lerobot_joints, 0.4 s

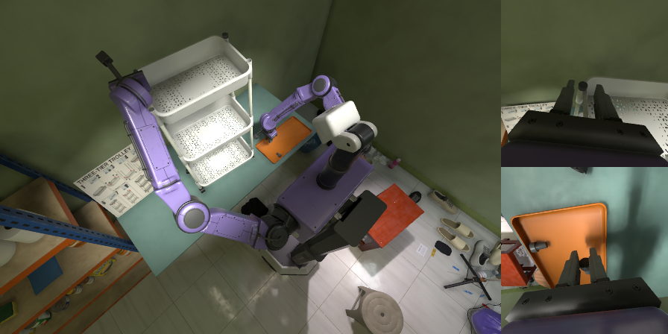R joints 108 26 33 95 -63 -55 161, 500 -218 71, 1 -12 -99, 100 1 1, 21. L joints 132 38 91 56 75 77 -15, 676 273 763, 88 -25 -41, -27 -96 0, 38. Torso joints 826. Base. Camera 10 379 1259, 33 -29 -90, -70 -72 -2
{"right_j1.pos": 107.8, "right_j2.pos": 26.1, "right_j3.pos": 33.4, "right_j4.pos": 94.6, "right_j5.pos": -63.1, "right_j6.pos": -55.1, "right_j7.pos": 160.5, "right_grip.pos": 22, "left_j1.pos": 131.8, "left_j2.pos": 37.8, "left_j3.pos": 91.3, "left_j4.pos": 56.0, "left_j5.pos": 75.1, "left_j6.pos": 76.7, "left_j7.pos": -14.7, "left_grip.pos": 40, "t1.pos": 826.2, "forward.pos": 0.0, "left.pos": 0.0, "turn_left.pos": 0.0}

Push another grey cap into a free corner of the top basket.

{"right_j1.pos": 124.0, "right_j2.pos": 39.0, "right_j3.pos": 37.3, "right_j4.pos": 107.6, "right_j5.pos": -55.9, "right_j6.pos": -59.6, "right_j7.pos": 157.0, "right_grip.pos": 0, "left_j1.pos": 131.8, "left_j2.pos": 37.9, "left_j3.pos": 91.3, "left_j4.pos": 56.2, "left_j5.pos": 75.1, "left_j6.pos": 76.7, "left_j7.pos": -14.6, "left_grip.pos": 40, "t1.pos": 826.4, "forward.pos": 0.0, "left.pos": 0.0, "turn_left.pos": 0.0}
